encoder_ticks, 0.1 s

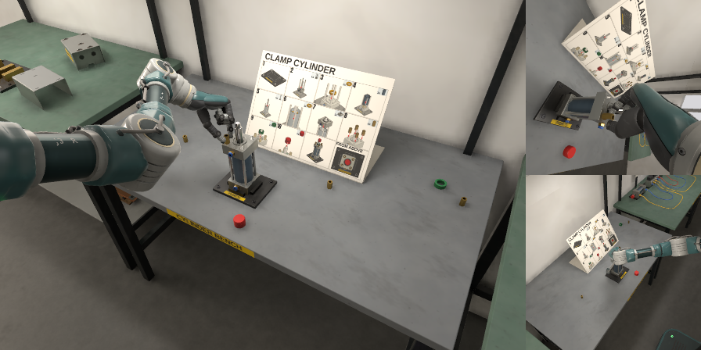R joints 53 2 -61 52 -2 -89 49, 665 -64 194, -13 -50 -85, 97 -26 0, 3, tips 15 33 124, 16 58 125, 7 45 63, -10 43 56, -22 42 51. Torso joints 899. Base. Camera 56 -583 771, 61 42 -67, 52 -85 -6
2657,2066,1352,2645,2028,1034,2609,3,15,33,124,16,58,125,7,45,63,-10,43,56,-22,42,51,899,0,0,2048

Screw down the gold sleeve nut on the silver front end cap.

2625,2170,1314,2814,2066,1126,2491,4,15,33,124,16,58,125,7,45,63,-11,43,56,-22,42,50,899,0,0,2048
